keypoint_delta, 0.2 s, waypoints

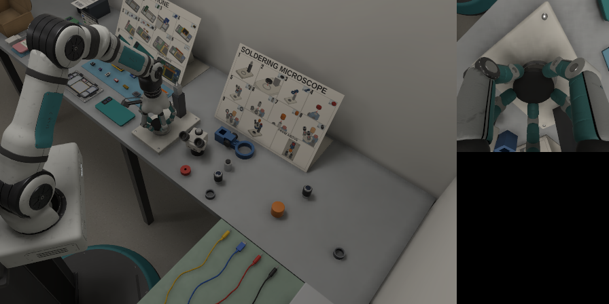R -238 1106 1003, 0 100 0, 65 0 76, 51, tips 0 -33 147, 32 -11 146, 20 28 146, -19 27 146, -31 -10 146. Base. Camera 1930, 1 79 62, 100 -2 0

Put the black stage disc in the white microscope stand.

R505509505509499510490499489t500509497i488504496m492490495r507490496l511504496 B500500501
